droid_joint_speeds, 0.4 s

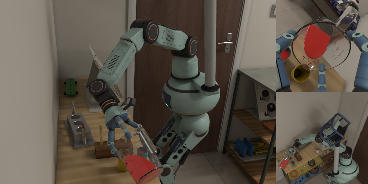R joints -38 57 65 76 58 -38, 402 614 150, -31 85 -42, 92 39 11, 111, tips 0 -65 147, 54 31 147, -55 31 147. Torso joints 269. Base. Camera 576 1390 697, -22 -89 -41, -97 23 3

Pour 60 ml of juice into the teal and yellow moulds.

[0.03, 0.03, 0.03, 0.15, 0.08, -0.15, 0.32, 0.000, 0.000, 0.000, 0.000, 0.000, 0.000, 0.000, 0.000, 0.000, 0.000, 0.000, 0.000, 0.000]
